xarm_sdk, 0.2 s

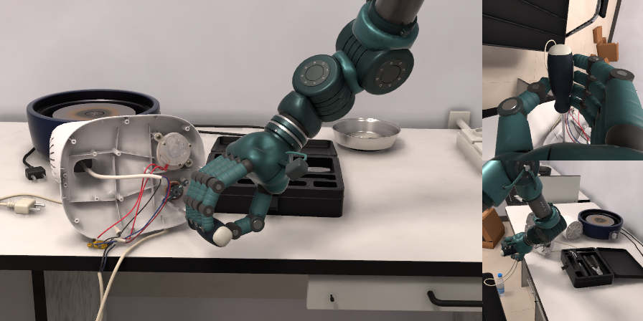R 381 433 88, -38 62 -68, -17 68 72, 24, tips 0 -24 145, 35 19 146, 12 20 146, -12 18 146, -35 16 146. Camera -571 403 510, 94 -1 -33, 0 -100 2
arm.set_servo_cartesian([380.7, 433.2, 88.1, 133.6, -8.6, -156.7])
arm.set_gripper_position(162)
arm.move_thumb(0.0, -23.5, 144.6)
arm.move_index(34.5, 18.7, 145.9)
arm.move_middle(11.5, 19.6, 145.6)
arm.move_ring(-11.5, 17.7, 146.1)
arm.move_little(-34.5, 15.5, 146.4)

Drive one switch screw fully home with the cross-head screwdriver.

arm.set_servo_cartesian([381.9, 432.2, 86.9, 126.4, -8.6, -156.6])
arm.set_gripper_position(62)
arm.move_thumb(0.0, 4.0, 133.3)
arm.move_index(34.5, 6.6, 142.2)
arm.move_middle(11.5, 5.2, 140.0)
arm.move_ring(-11.5, 5.8, 141.4)
arm.move_little(-34.5, 6.4, 143.3)
